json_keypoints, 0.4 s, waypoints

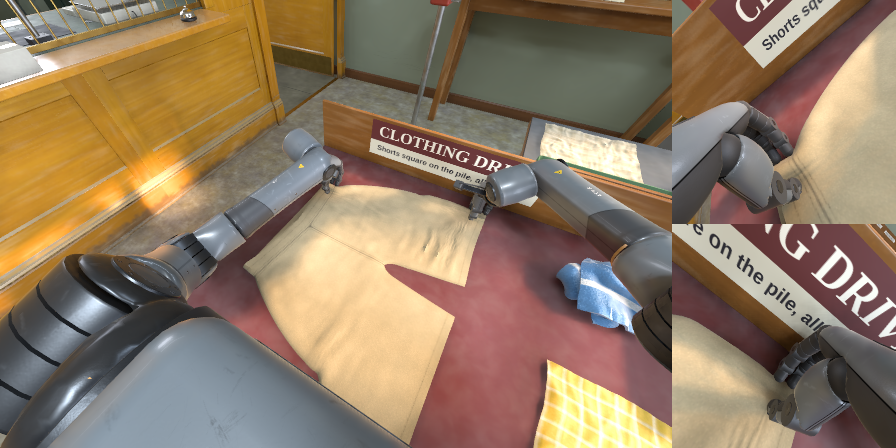R 748 -47 18, 1 0 -100, 100 0 1, 22, tips 18 29 123, 25 67 125, 6 70 124, -14 65 121. L 633 362 17, -1 1 -100, -100 0 1, 27, tips 17 -27 123, 26 -69 124, 6 -70 124, -14 -67 121. Base. Head 31 51. Camera 114 38 584, 54 32 -78, 51 -86 0
{"right": {"points": [746.5, -47.0, 137.7, 726.6, -47.3, 17.5, 768.9, -47.3, 17.9], "thumb": [17.5, 29.4, 122.7], "index": [25.3, 66.7, 124.7], "middle": [5.6, 69.5, 124.2], "ring": [-14.1, 64.6, 121.2]}, "left": {"points": [634.5, 361.5, 137.3, 609.9, 362.4, 17.6, 656.7, 362.3, 17.1], "thumb": [16.9, -26.6, 122.9], "index": [25.6, -69.3, 123.9], "middle": [5.6, -70.4, 124.1], "ring": [-14.4, -67.2, 121.2]}, "base": [0.0, 0.0, 0.000], "head": [0.533, 0.892]}

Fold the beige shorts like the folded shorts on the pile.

{"right": {"points": [747.6, -46.6, 135.7, 732.5, -47.2, 15.6, 764.8, -47.1, 15.9], "thumb": [17.5, 36.8, 121.0], "index": [25.3, 61.4, 123.3], "middle": [5.6, 65.3, 123.8], "ring": [-14.2, 62.7, 121.2]}, "left": {"points": [634.8, 362.2, 133.2, 623.7, 363.0, 13.3, 643.7, 363.0, 13.1], "thumb": [19.2, -52.1, 115.0], "index": [24.2, -54.6, 120.4], "middle": [5.6, -61.3, 121.7], "ring": [-14.3, -63.5, 121.2]}, "base": [-0.1, 0.0, 0.000]}
